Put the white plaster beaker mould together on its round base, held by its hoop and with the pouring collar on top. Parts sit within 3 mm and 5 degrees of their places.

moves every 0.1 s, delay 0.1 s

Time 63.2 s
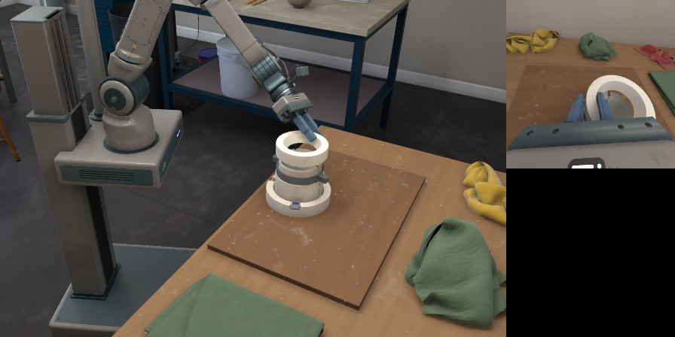C533 R541658529557557441443476421025e448559567

hold
hold
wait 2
R500500500
R500502501
R500503501
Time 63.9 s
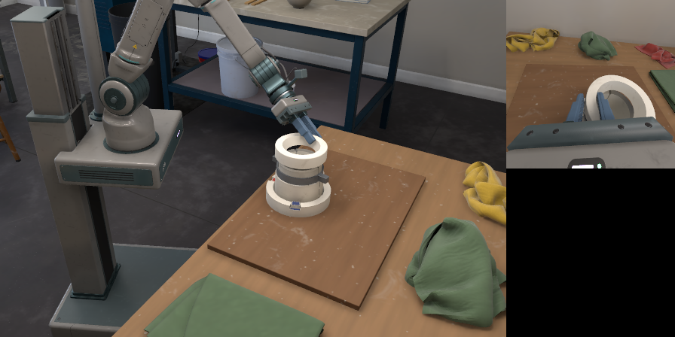C533 R541660530557557441443476421025e449559567

R500504501499499501500
R500505500
R500505500
R500505499
R500505500
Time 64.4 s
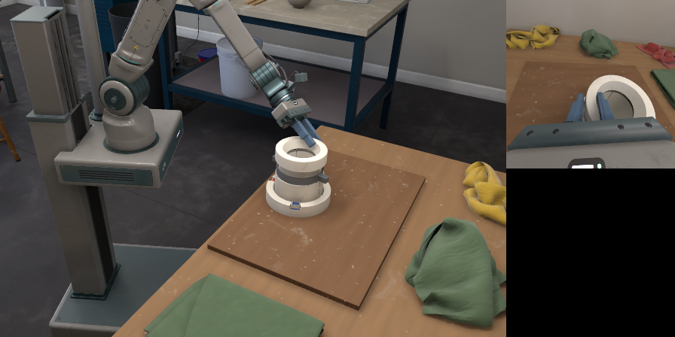C533 R541662530557557442444475421025e451560566

R499505500
R499505500
R500503500
R500501500
hold
hold
R500500500
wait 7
R500500500500500500520
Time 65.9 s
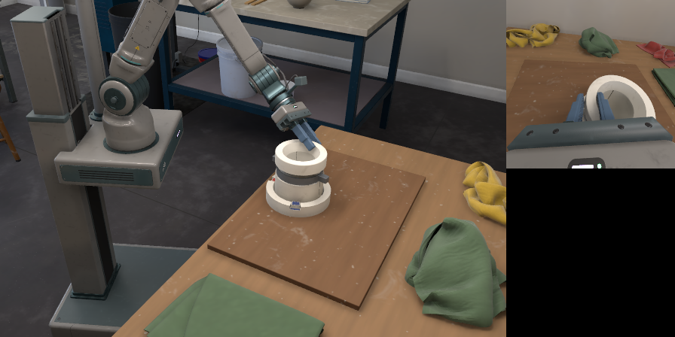C533 R541665530557557441444475421025e453561566

hold
hold
hold
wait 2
R499496502
R498490504
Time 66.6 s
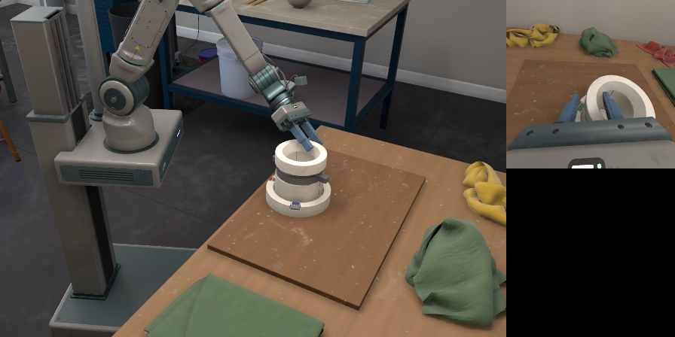C533 R541665530557557441444475421045e453561566

R495480508501500499500
R492472511503500498500
R487464515506500495500
R484460517509500493535
R483462516510500493500
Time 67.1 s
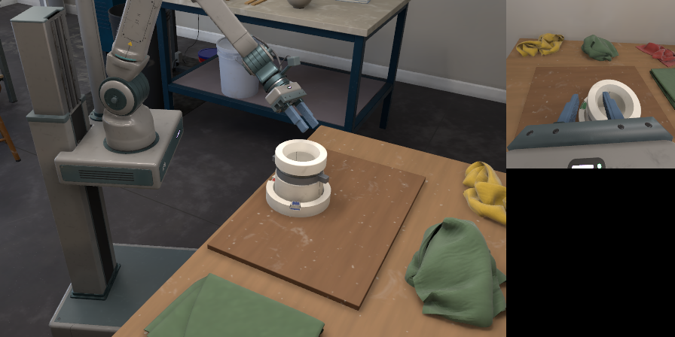C533 R537651536561558445443483419045e441556570

R484468514510500494500
R488477510507500496500
R492485507504500497500
R497493504
R499497502501500500500
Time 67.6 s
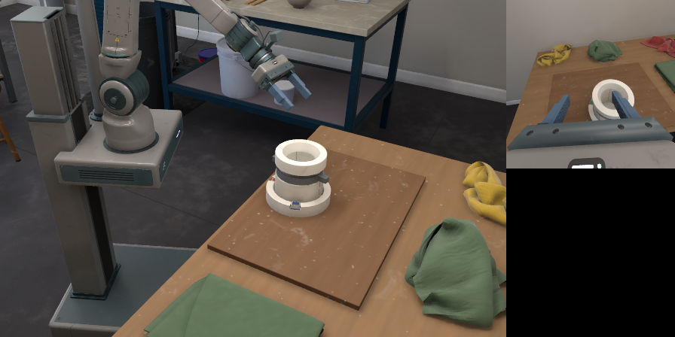C533 R530637542566559453442499418080e421551574

hold
R500499499
hold
hold
hold
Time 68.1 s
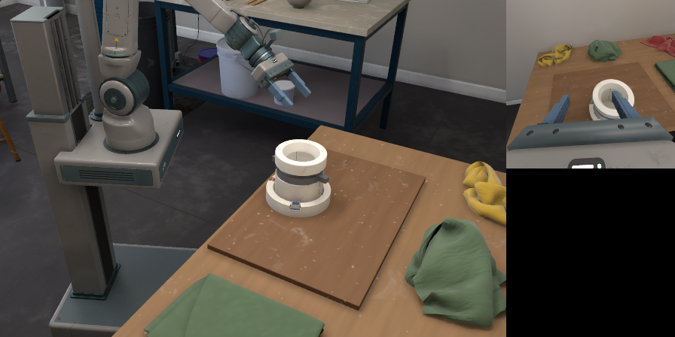C533 R530636542566559453442499418080e420550574

hold
hold
hold
hold
hold
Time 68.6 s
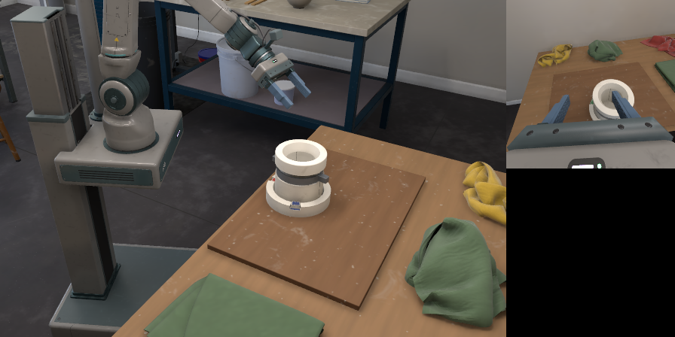C533 R530637542566559453442499418080e420550574

done
